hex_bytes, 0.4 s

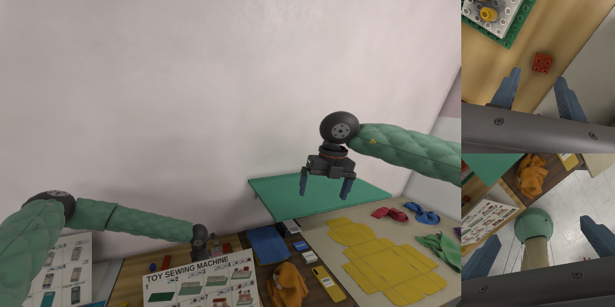R 290 292 411, 0 100 0, 99 0 -17, 110. L -143 785 509, 1 100 1, 53 0 -85, 47. Base. Camera 873, 0 36 93, 100 0 0

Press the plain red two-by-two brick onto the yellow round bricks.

8088028048008008000007ED8439B67FA7FE86791C800800800
